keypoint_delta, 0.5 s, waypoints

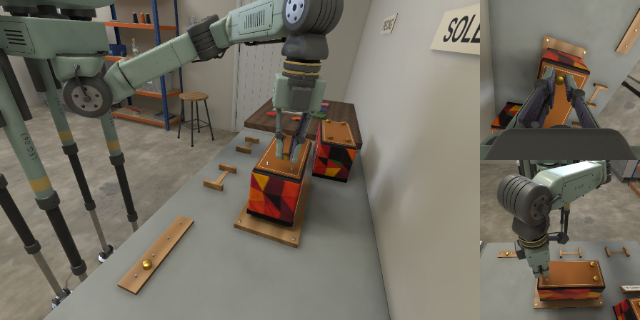R 110 209 420, 0 100 0, -100 0 8, 16. Base. Camera 1209, 3 49 87, 100 -6 0

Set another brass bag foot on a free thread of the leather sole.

R521518511495500509505500492 B500500500
